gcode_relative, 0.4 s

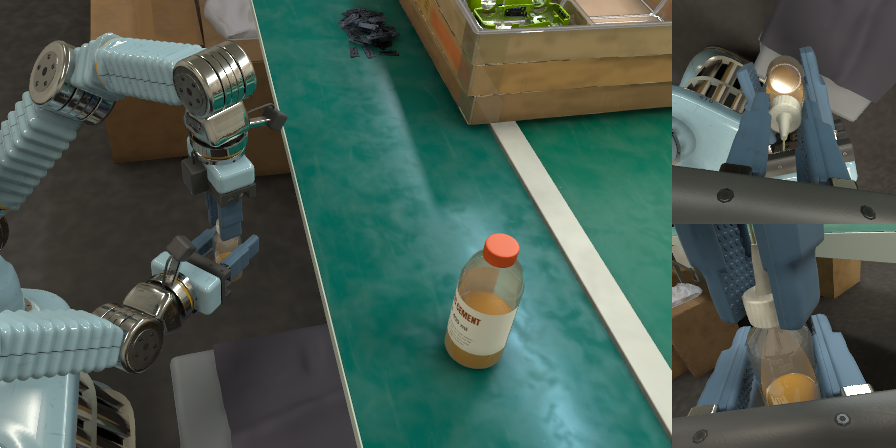R 487 15 699, 67 74 -9, 74 -67 0, 43. L 473 0 749, -1 0 -100, 36 -93 0, 24. Camera 450 -718 1435, 17 70 -69, 98 -20 4

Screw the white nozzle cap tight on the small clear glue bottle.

T1 G91 G1 X0.0 Y0.0 Z0.0 A0.0 B0.0 C0.0 S29.8
T2 G91 G1 X0.4 Y-0.4 Z0.1 A-0.1 B-0.1 C-38.6 S34.8
